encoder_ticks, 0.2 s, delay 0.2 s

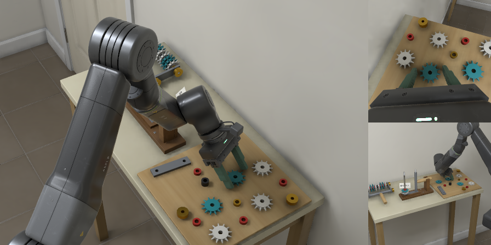R joints -8 55 88 -45 50 -52, 608 -89 25, 3 -54 -84, -100 -7 0, 66. Torso joints 492. Camera -207 -527 1102, 58 43 -70, 59 -80 0
1954,2670,3047,1539,2618,1452,66,492

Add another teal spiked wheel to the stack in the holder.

1954,2670,3048,1539,2617,1451,25,492
